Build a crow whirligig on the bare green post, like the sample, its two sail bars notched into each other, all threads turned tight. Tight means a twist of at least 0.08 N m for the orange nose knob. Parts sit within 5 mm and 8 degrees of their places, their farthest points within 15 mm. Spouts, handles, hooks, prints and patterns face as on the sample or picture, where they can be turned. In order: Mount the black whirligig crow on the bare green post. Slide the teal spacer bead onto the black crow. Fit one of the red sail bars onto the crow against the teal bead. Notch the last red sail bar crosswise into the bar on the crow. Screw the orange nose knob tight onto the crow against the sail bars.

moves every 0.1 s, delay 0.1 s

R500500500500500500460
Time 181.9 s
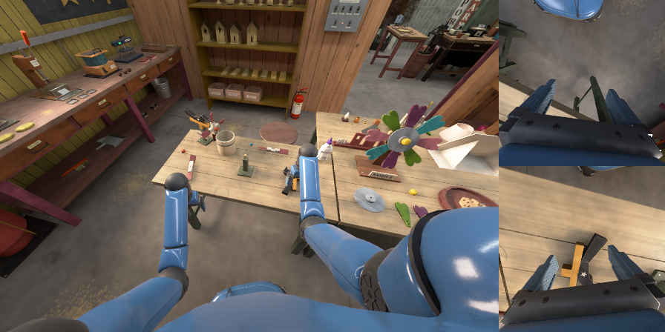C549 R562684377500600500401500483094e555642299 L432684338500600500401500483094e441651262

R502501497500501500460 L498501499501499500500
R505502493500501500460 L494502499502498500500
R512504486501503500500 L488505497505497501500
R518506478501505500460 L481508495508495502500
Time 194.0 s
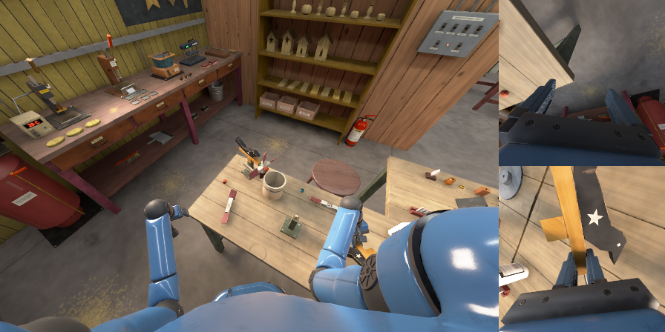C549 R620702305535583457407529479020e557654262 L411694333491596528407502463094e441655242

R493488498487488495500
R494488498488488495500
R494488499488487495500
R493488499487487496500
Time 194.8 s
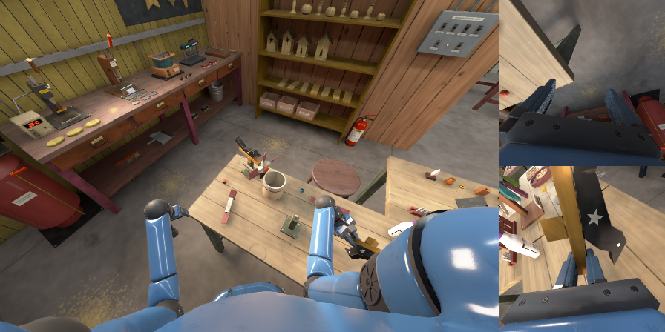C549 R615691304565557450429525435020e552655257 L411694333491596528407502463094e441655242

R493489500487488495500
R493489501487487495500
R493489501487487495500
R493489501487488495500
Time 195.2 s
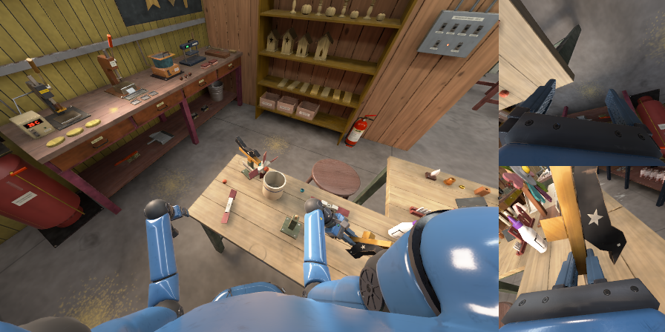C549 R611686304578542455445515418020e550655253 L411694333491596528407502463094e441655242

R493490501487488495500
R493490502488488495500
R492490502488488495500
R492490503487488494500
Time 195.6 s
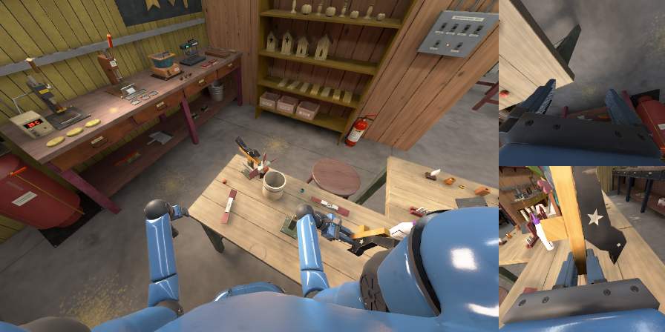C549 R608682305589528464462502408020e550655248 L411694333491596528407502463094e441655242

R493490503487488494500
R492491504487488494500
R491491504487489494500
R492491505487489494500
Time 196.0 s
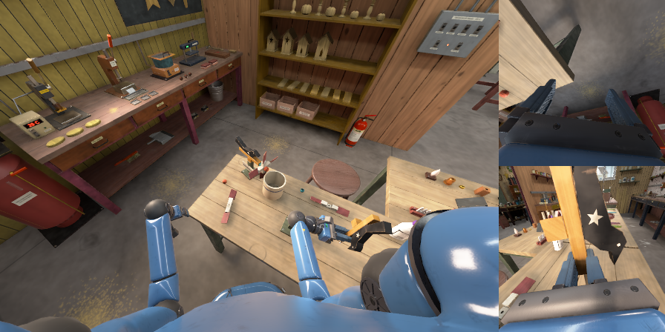C549 R604678306596513477479485403020e550655242 L411694333491596528407502463094e441655242

R492491505487488494500
R491492505488488494500
R490492506488488494500
R490492506488489494500
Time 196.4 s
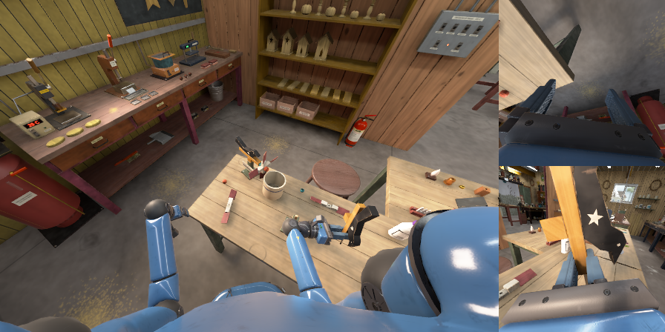C549 R600674309600501493494467406020e552654236 L411694333491596528407502463094e441655242

R491493506487489494500
R490494507487488493500
R489495507487488493500
R489495508487489494500
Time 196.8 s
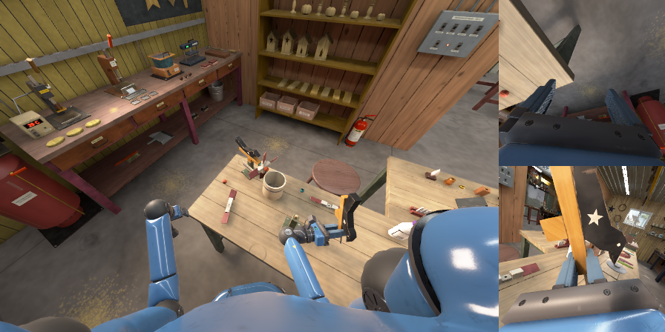C549 R596671312599491512506449414020e555653231 L411694333491596528407502463094e441655242

R490495508488489494500
R489496508488488494500
R489497507487488493500
R488497507487489493500
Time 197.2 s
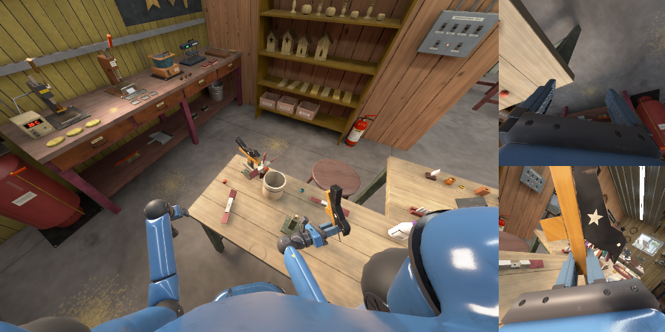C549 R591669315594487532514432428020e558651226 L411694333491596528407502463094e441655242

R488497508487489494500
R488498508487489494500
R488499507487489493500
R487499507487489493500
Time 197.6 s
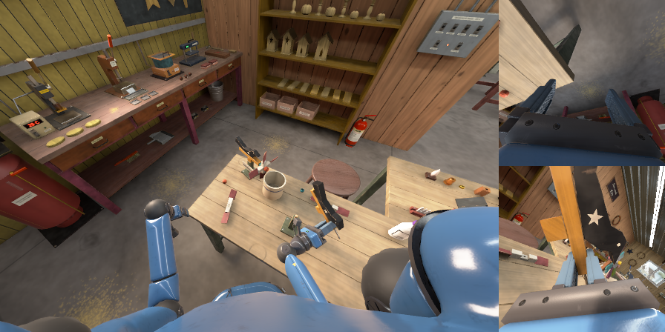C549 R585668319586486550517417447020e562649221 L411694333491596528407502463094e441655242

R487499507487489494500
R487500506488489494500
R486500506488489493500
R485500506488489493500
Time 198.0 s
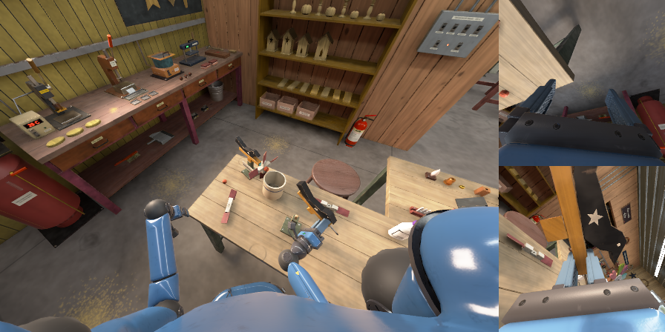C549 R579669322574489566515407467020e567646216 L411694333491596528407502463094e441655242

R485500505488488493500
R485500504488488492500
R485500503490489493500
R486500503491490494500
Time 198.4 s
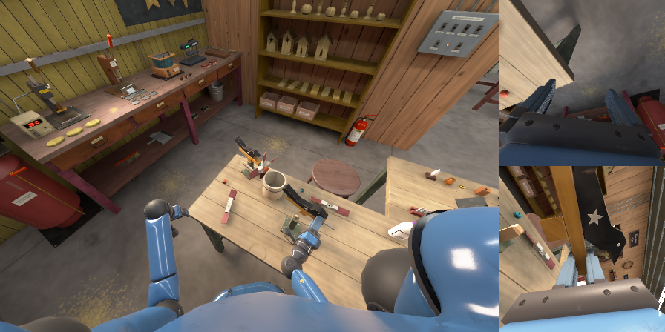C549 R573669324561495579508401488020e571643211 L411694333491596528407502463094e441655242

R489500502492492494500
R491500502494494495500
R494500501497495498500
R496499500498497499500
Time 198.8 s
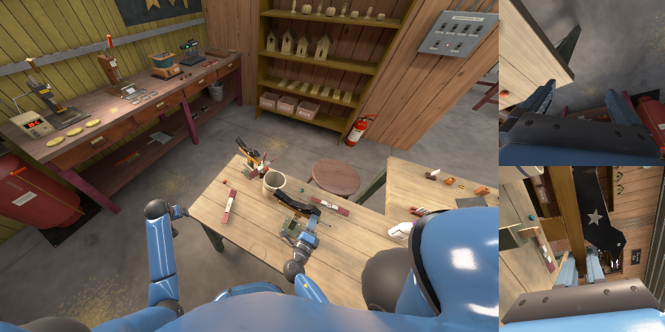C549 R568669325551499586500400499020e573641209 L411694333491596528407502463094e441655242

hold
hold
hold
R501503500
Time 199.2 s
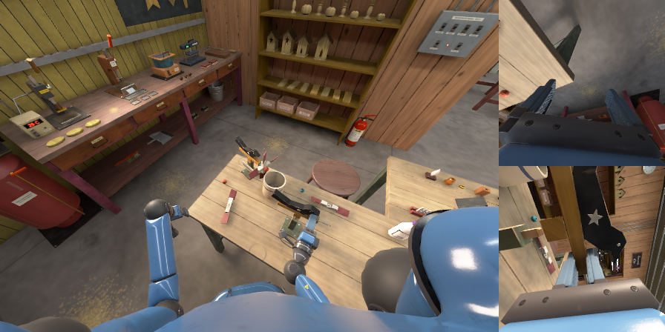C549 R567669325549500587500400500020e574640208 L411694333491596528407502463094e441655242

R501506500501500500500
R501506500
R500504500
R500505500
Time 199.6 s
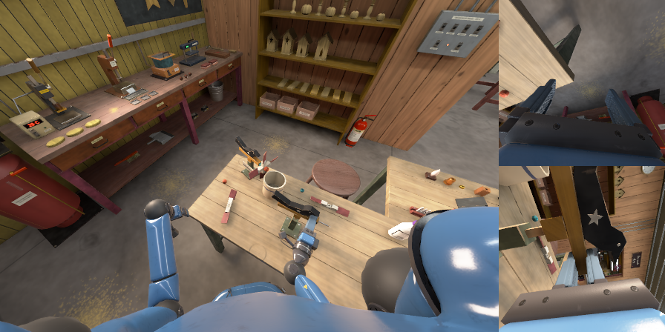C549 R568671325549499587499400500020e573641208 L411694333491596528407502463094e441655242

R500505500
R500503500
hold
hold
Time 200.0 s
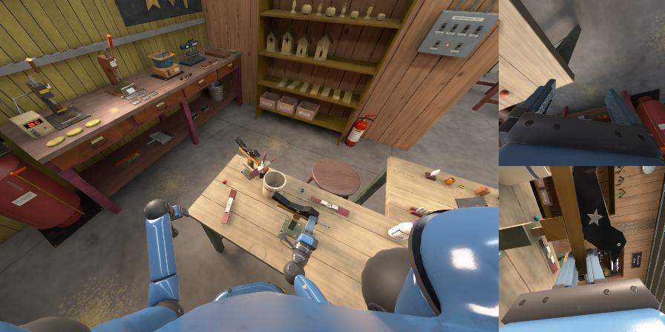C549 R568673325549499587499400500020e573641209 L411694333491596528407502463094e441655242

hold
R500504500
R500508500
R500509500
R500509500
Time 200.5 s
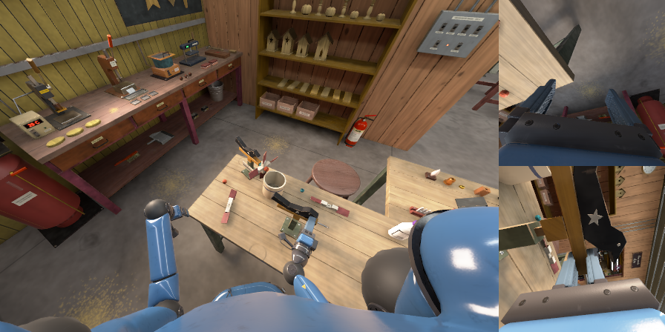C549 R568675325549499587499400500020e572642210 L411694333491595528407502463094e441655242

R500508500
R500505500500500500516
R500502500
hold
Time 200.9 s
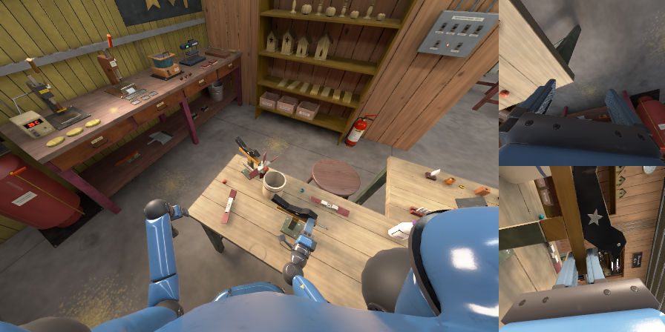C549 R568678325549499587499400499020e572643211 L411694333491596528407502463094e441655242

hold
hold
hold
hold
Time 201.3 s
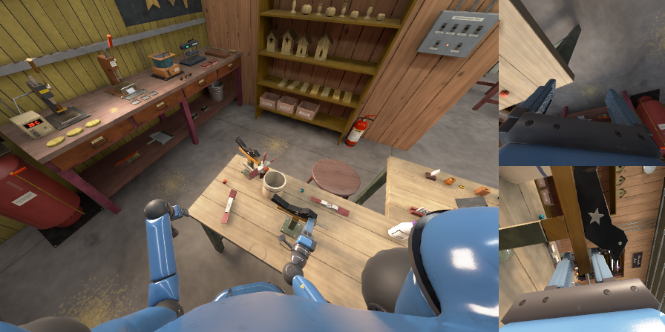C549 R568678325549499587499400500036e572643211 L411694333491596528407502463094e441655242

hold
hold
R498500496
R496500491500501501500
R499500486500503502500
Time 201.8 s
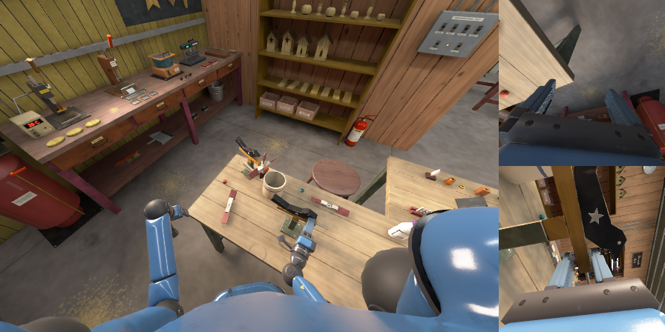C549 R567678324549500587500400500036e573642211 L411694333491596528407502463094e441655242

R504501483500504503500
R513501482500508506500
R521500483500511508500
R527500485500513510500
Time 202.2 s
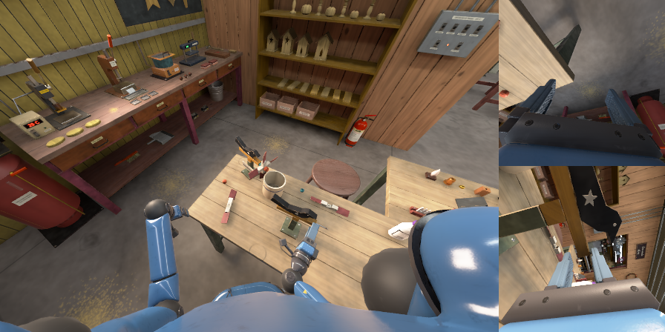C549 R570679316557503582507400499036e581641213 L411694333491596528407502463094e441655242

R531500486501515511500
R530498487502516511500
R528497488503516511500
R526496489504515510500
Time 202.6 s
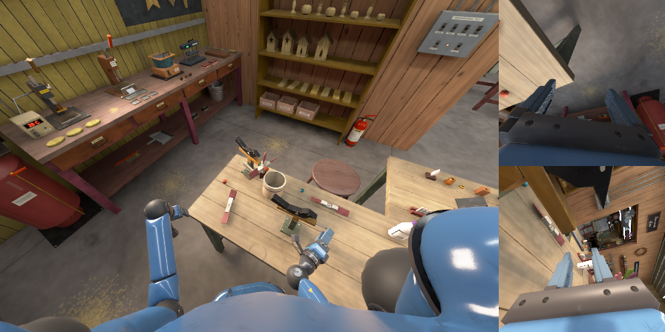C549 R584678311573513567523403494036e575639206 L411694333491595528407502463094e441655242

R525494491504515509500
R523493494505516509500
R521492496505516509500
R520490499505516509500
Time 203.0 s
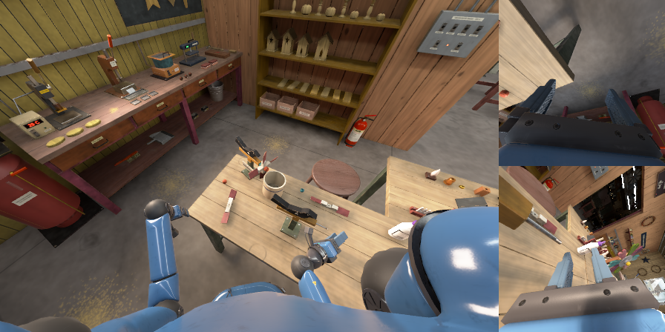C549 R594676307584520550534408481036e562640203 L411694333491595528407502463094e441655242

R520489503506516508500
R519489507506516508500
R518489510506515509500
R517489514506515509500
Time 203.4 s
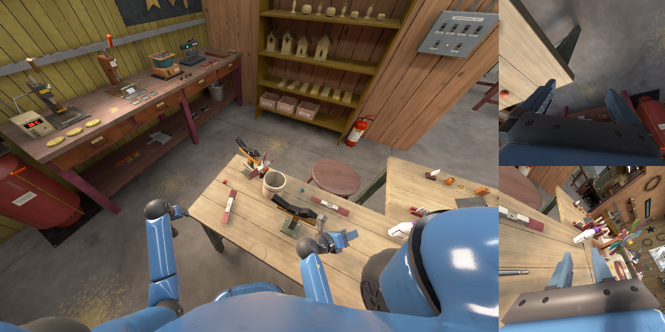C549 R603671309591529530539415464036e552645210 L411694333491595528407502463094e441655242

R515490518506514510500
R513492523506513511500
R510493527506513512500
R507495531506512513500
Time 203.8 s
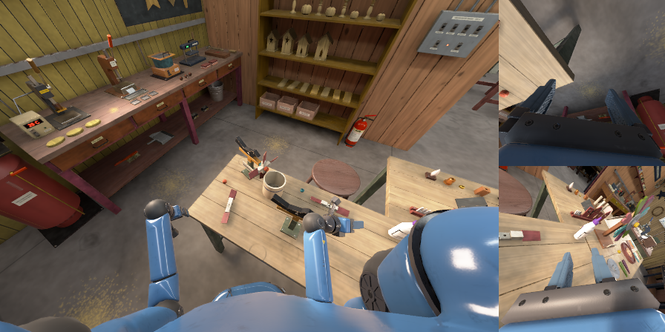C549 R610667318590541514542426448036e548652228 L411694333491595528407502463094e441655242

R504497534506511514500
R501499536506510515500
R497501537506509516500
R494504538505509516500
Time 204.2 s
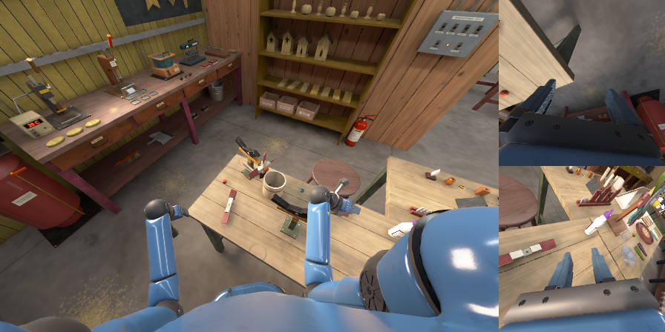C549 R611666333580559504547441434036e550655252 L411694333491596528407502463094e441655242

R491506538505510515500
R488508537504510515500
R486510535504510515500
R485514533504511515500
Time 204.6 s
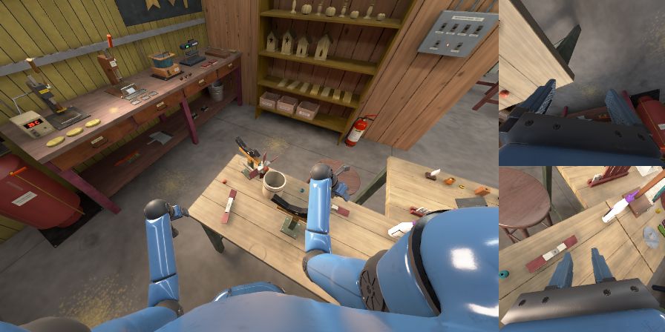C549 R606669350564576498548457423036e554652275 L411694333491595528407502463094e441655242

R484517532503512514500
R482520530503513514500
R481524528503513514500
R481528526503513513500
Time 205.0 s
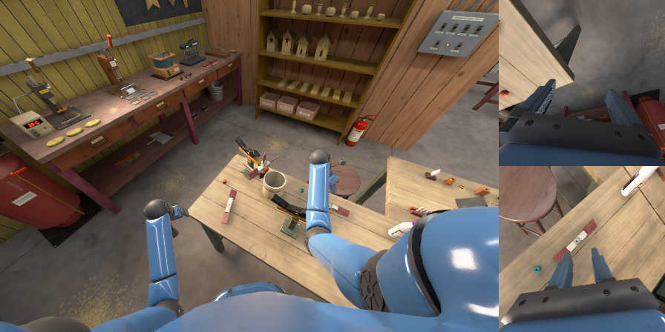C549 R599678364545589491539471413036e558646291 L411694333491595528407502463094e441655242

R481530525504513513500
R480532525505513513500
R480533524506512513500
R480532523507512513500
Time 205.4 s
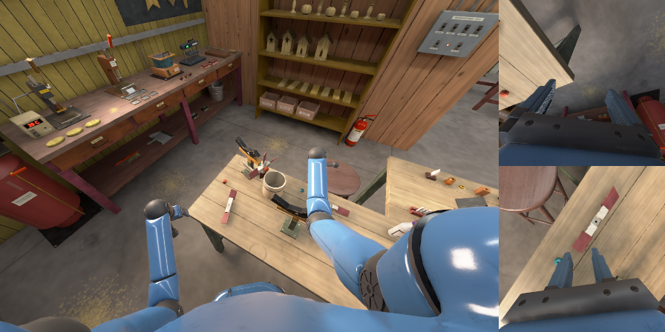C549 R590692375525596488525482405036e560639302 L411694333491596528407502463094e441655242

R481530522508512513500
R484525519508510512500
R487520516507508510500
R490514512506506507500
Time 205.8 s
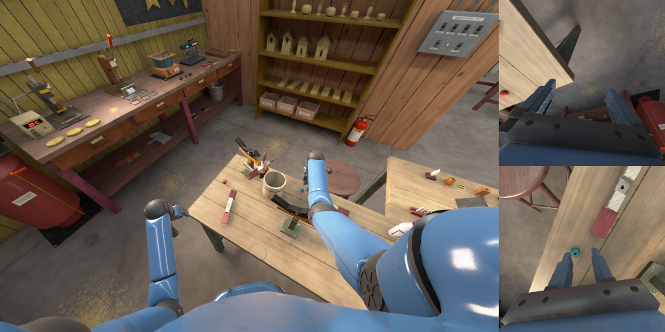C549 R582704384505600496511495401036e562634308 L411694333491596528407502463094e441655242

R494508507504504504500
R498503503
hold
hold
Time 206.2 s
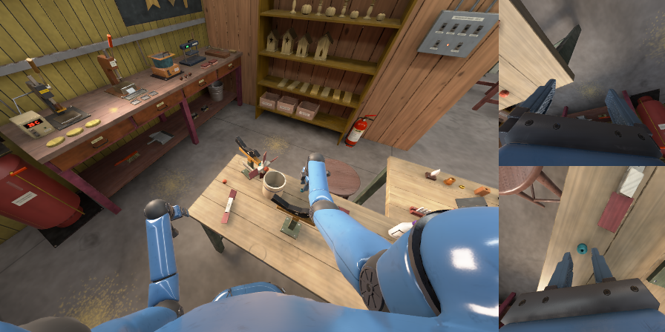C549 R580707387500600500506500400036e563633310 L411694333491596528407502463094e441655242

R499507500
R499515500
R499520500
R500521500
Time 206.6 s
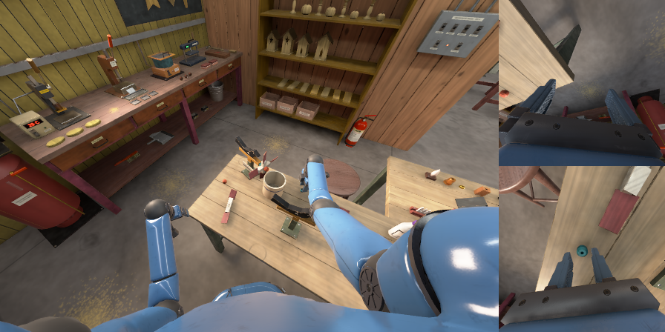C549 R580712387500600500506500400036e563632311 L411694333491595528407502463094e441655242

R500516499
R500509500
R500504500
hold
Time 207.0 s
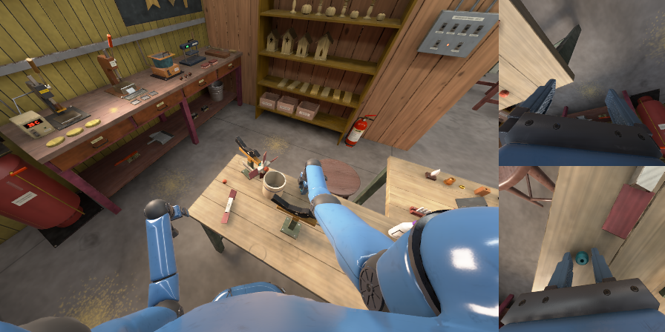C549 R579718387500600500506500400036e564629314 L411694333491596528407502463094e441655242

hold
R500500499500500500477
hold
hold
hold
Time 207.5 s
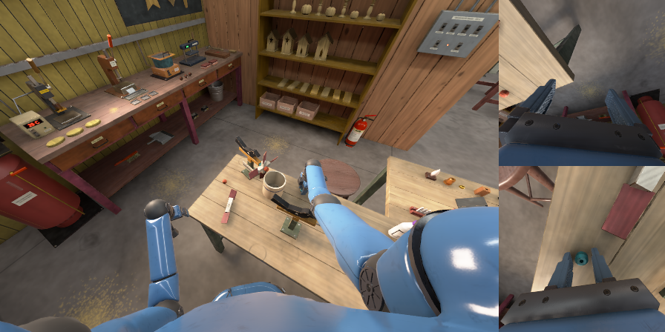C549 R579718387500600500506500400032e564629314 L411694333491596528407502463094e441655242

hold
hold
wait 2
R500497500
R500494500500501501500
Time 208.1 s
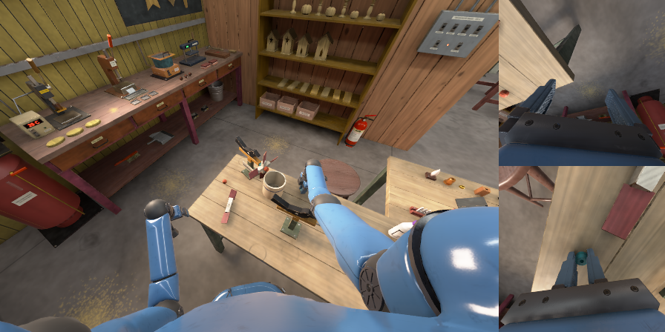C549 R579718387500600500506500400022e564629314 L411694333491596528407502463094e441655242

R499490499499502502500
R497487497499503503500
R495484494499505506500
R494482492498507508500
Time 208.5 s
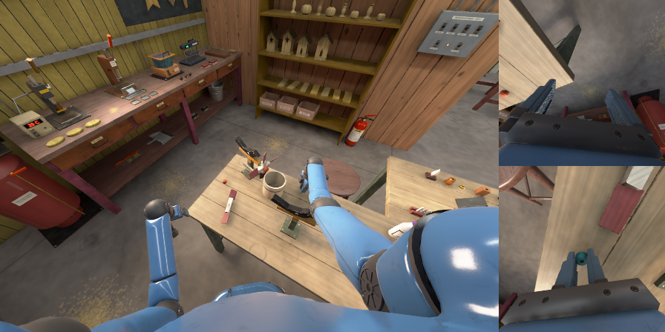C549 R578713386496600499502500400022e564631312 L411694333491596528407502463094e441655242

R492479490497509511500
R490479489496510513500
R489479488496511514500
R489479487496511514500
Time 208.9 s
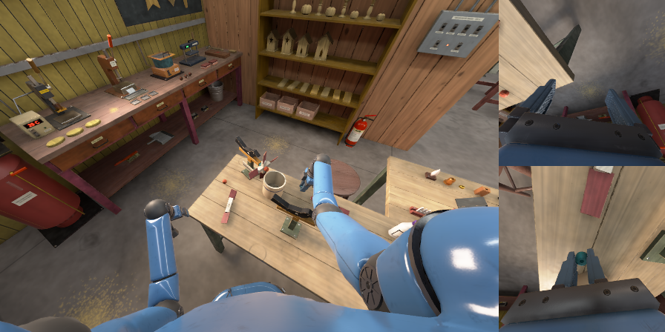C549 R575704382479598497489494401022e565634308 L411694333491596528407502463094e441655242

R488479487497511515500
R487479486497512515500
R487479486496512515500
R487479485496512515500
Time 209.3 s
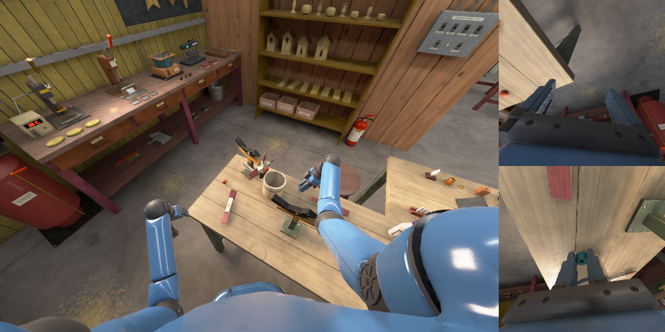C549 R569695376458591498473485405022e567638302 L411694333491596528407502463094e441655242

R487479485497512515500
R486480485497511514500
R485479485496511514500
R485478484496512515500
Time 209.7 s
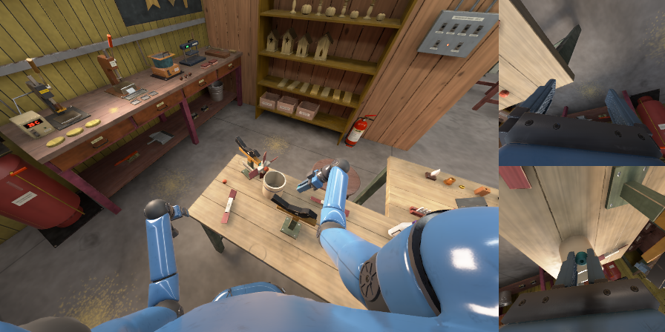C549 R563686369439579503461473412022e568643295 L411694333491596528407502463094e441655242

R486478483497512515500
R486478482496511515500
R485477482496511515500
R485475481496511515500
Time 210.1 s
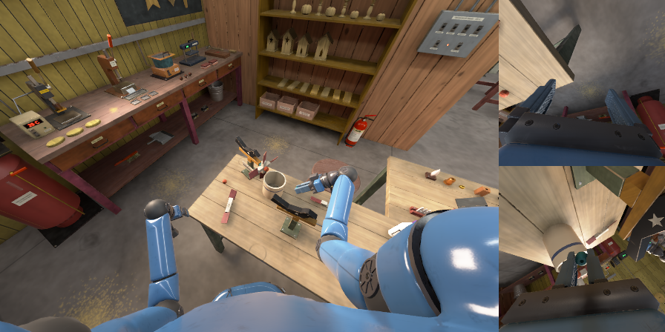C549 R557676362424564512453459422022e566647285 L411694333491596528407502463094e441655242

R486474480496511515500
R487474479496511515500
R487473478495510515500
R488472477495510516500
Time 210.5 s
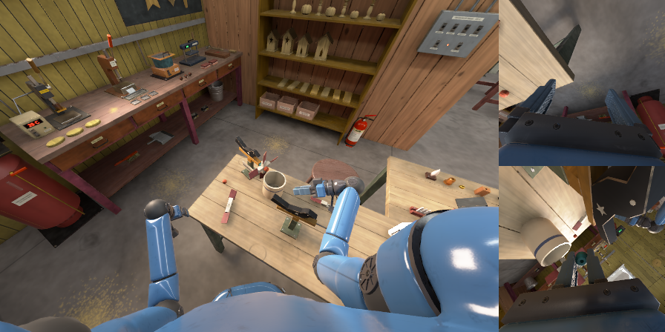C549 R551664352415547522451443433022e562652273 L411694333491596528407502463094e441655242

R490472477495510516500
R491472477495510515500
R492473479495509514500
R493475481496508513500
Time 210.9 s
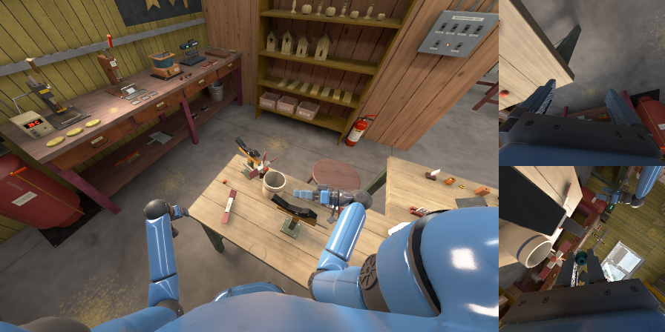C549 R546652342410529533457428446022e556655261 L411694333491596528407502463094e441655242

R495479484496506511500
R496484487497505509500
R497489491498503506500
R498493495499502504500
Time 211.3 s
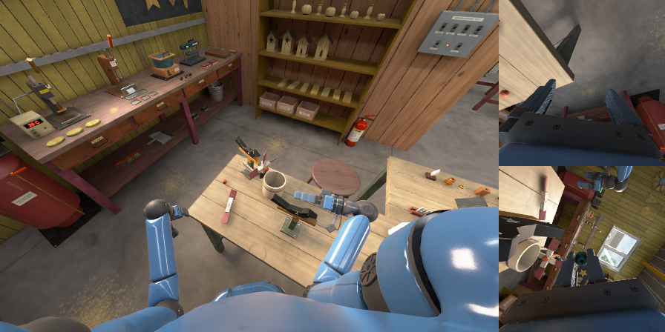C549 R544643336410518540464419454022e551655252 L411694333491596528407502463094e441655242

hold
hold
R501500500
hold
hold
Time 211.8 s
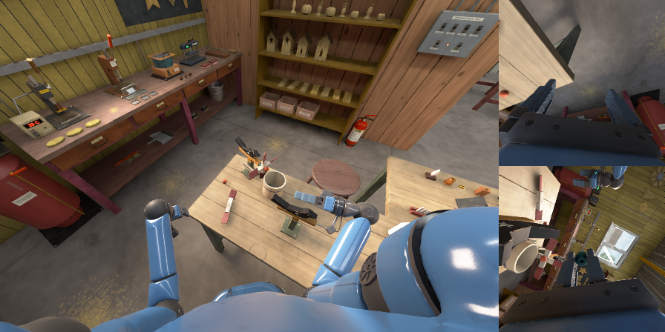C549 R544642335410516541465418455022e549655251 L411694333491596528407502463094e441655242

hold
B498498499
B494492495
B488484489
B482476483
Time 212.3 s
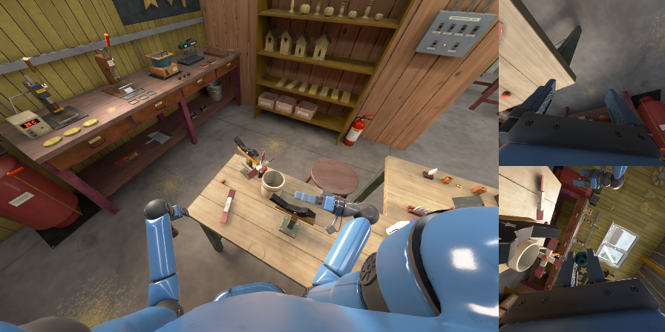C549 R545642334410516541465418455022e550655251 L412695333491596528407502463094e442655242

B477471479
B474467477
B474467477
B476468478
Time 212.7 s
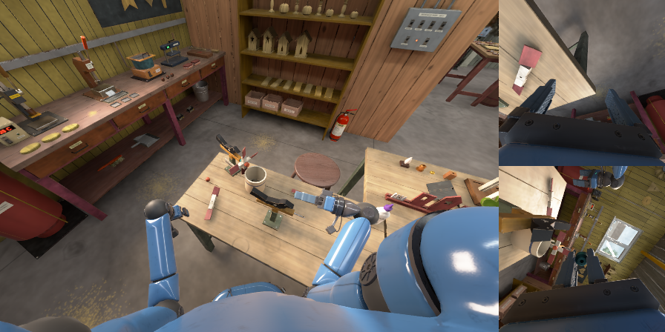C549 R544642335410516541465418455022e546655252 L411694333491596528407502463094e438655243

B479473481
B483479485
B489486490
B495493495
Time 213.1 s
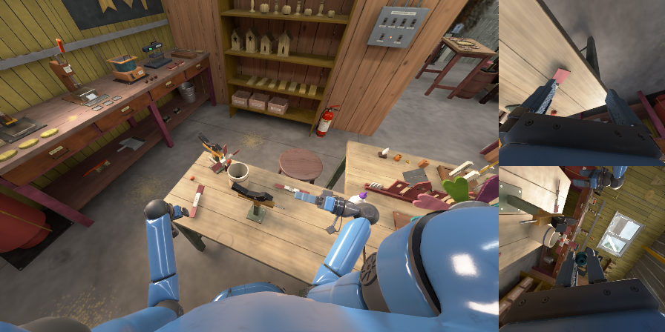C549 R544642335410515541465418455022e547655252 L410694333490595528407501463094e439655243

hold
hold
hold
hold
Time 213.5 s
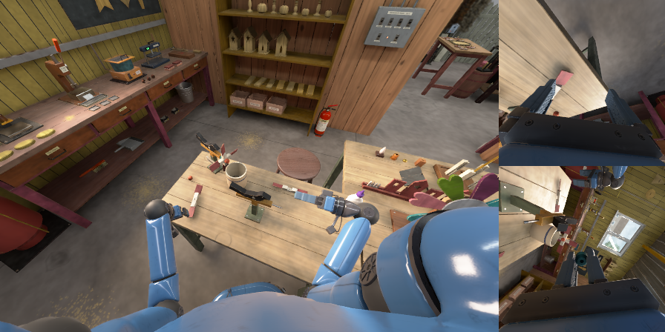C549 R544642335410516541465418455022e550655250 L411694333491596528407502463094e442655242

hold
hold
hold
hold
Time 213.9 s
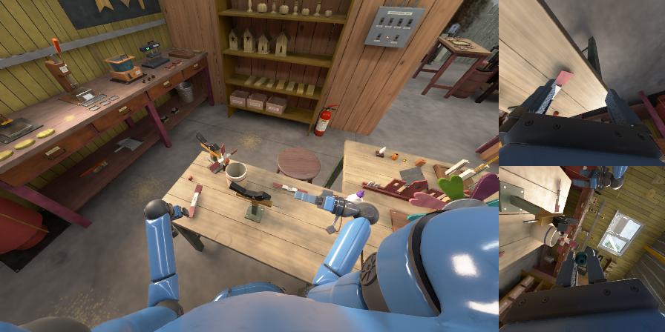C549 R544642335410516541465418455022e549655251 L411694333491595528407502463094e441655242

hold
R499504501498500501500
R500510500496500503500
R501519499493500506500
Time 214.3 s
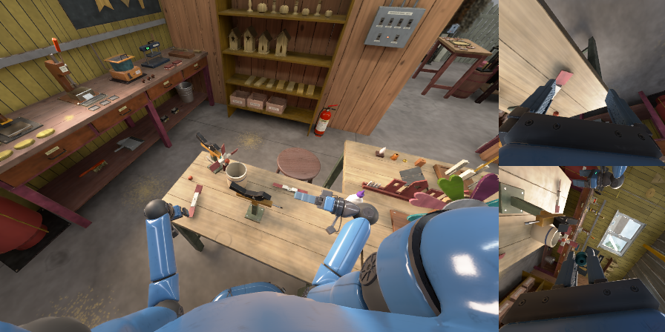C549 R544643335410515540466417456022e550655251 L411694333491596528407502463094e441655242

R501527500490500508500
R500535500488500509500
R500539500486500510500
R500540501485500511500
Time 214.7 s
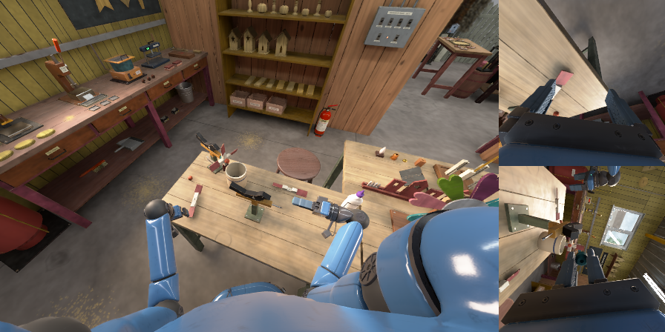C549 R544656335408510538478407470022e549655250 L411694333491595528407502463094e441655242

R500540501485500511500
R500536500487500510500
R500530500489501508500
R500521500492501505500
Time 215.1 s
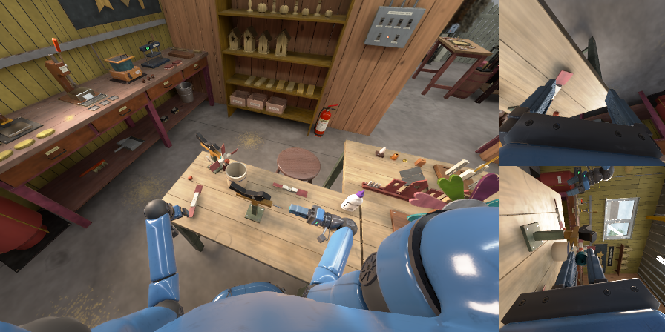C549 R544673335407502537494401491022e550655252 L411694333491596528407502463094e441655242

R500512499495500503500
R500505499
hold
R500500500500500500500
